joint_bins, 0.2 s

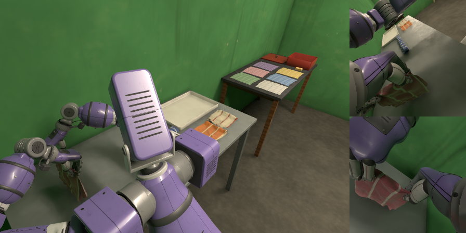R joints 118 4 -69 59 100 -75 -37, 564 127 1013, -1 2 -100, 0 100 2, 0, tips 15 36 124, 21 50 125, 4 48 125, -13 47 122. L joints 112 55 -66 113 112 -78 -31, 432 120 1013, -1 2 -100, -1 100 2, 0, tips 15 -38 125, 22 -53 126, 3 -51 126, -12 -48 123. Torso joints 373. Base. Camera -235 310 1702, 52 -65 -56, -76 -65 5

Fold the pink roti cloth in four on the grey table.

120 138 131 140 129 133 126 0 128 128 128 128 128 128 128 128 128 128 128 128 130 118 123 129 118 126 136 0 128 128 128 128 128 128 128 128 128 128 128 128 128 128 128 128
